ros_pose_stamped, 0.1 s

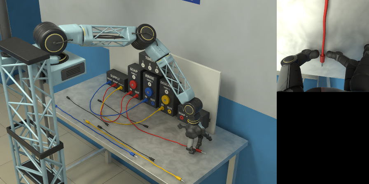R 613 -505 4, 2 -14 -99, 98 17 -1, 19, tips 0 -22 158, 30 125 156, 0 20 160, -30 125 157. Camera -898 -1564 1382, 62 62 -48, 71 -71 0
pose: {position: {x: 0.6134, y: -0.5050, z: 0.0044}, orientation: {x: 0.641, y: 0.765, z: -0.047, w: 0.052}}
gripper: {position: 0.0194}
thumb: {thumb_x: 0.0000, thumb_y: -0.0225, thumb_z: 0.1578}
index: {index_x: 0.0303, index_y: 0.1250, index_z: 0.1563}
middle: {middle_x: 0.0000, middle_y: 0.0202, middle_z: 0.1600}
ring: {ring_x: -0.0303, ring_y: 0.1247, ring_z: 0.1569}

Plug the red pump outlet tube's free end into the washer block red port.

pose: {position: {x: 0.6136, y: -0.5048, z: 0.0044}, orientation: {x: 0.640, y: 0.765, z: -0.047, w: 0.053}}
gripper: {position: 0.0173}
thumb: {thumb_x: 0.0000, thumb_y: -0.0222, thumb_z: 0.1575}
index: {index_x: 0.0303, index_y: 0.1250, index_z: 0.1573}
middle: {middle_x: 0.0000, middle_y: 0.0182, middle_z: 0.1600}
ring: {ring_x: -0.0303, ring_y: 0.1248, ring_z: 0.1568}
